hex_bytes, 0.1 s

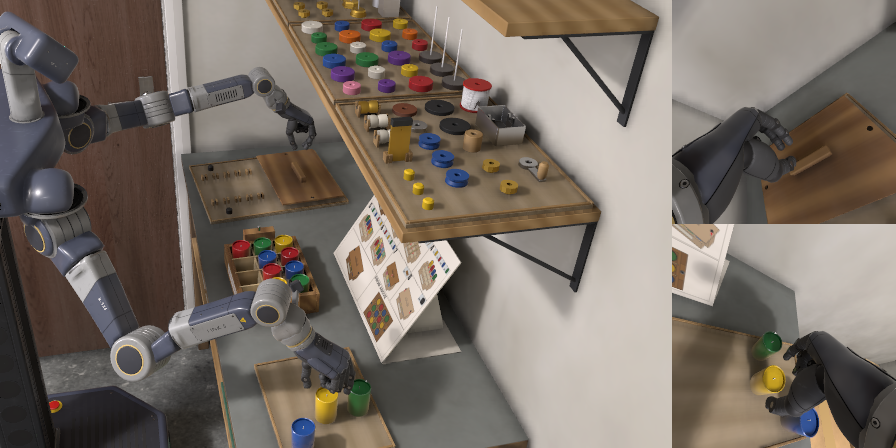R 42 1107 1065, -1 100 1, 99 1 -14, 42, tips 15 7 124, 15 86 126, 6 44 74, -10 40 66, -21 39 59. L -50 1077 2002, 0 100 1, -94 0 -33, 16, tips 15 -32 124, 23 -63 125, 6 -62 125, -10 -40 66, -21 -39 60. Base. Camera 2026, 3 56 83, 100 -5 0

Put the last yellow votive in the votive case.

8008008008008008008F5800800800800800800800800800800800800800800800800800800800800800D61800800800800800800800800800800800800800800800800800800
